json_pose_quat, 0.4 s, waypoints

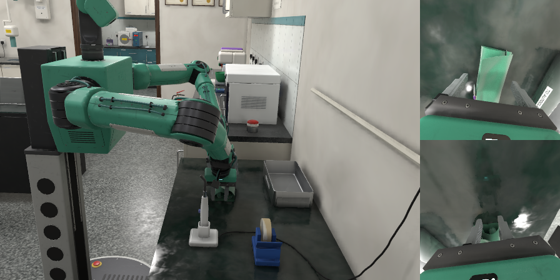R 504 -41 804, 0 29 -96, -100 -1 0, 36. L 521 186 798, 20 -7 -98, 98 0 20, 100. Base. Camera 495 -1203 1421, -3 95 -32, 100 4 3
{"right": {"position": [0.504, -0.041, 0.804], "rotation": [0.102, -0.703, 0.696, 0.104], "gripper": 0.036}, "left": {"position": [0.521, 0.186, 0.798], "rotation": [0.095, 0.706, 0.701, 0.044], "gripper": 0.100}, "base": [0.000, 0.000, 0.000]}

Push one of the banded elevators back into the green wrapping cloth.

{"right": {"position": [0.503, -0.042, 0.804], "rotation": [0.103, -0.704, 0.696, 0.099]}, "left": {"position": [0.540, 0.175, 0.783]}, "base": [0.000, 0.001, -0.001]}
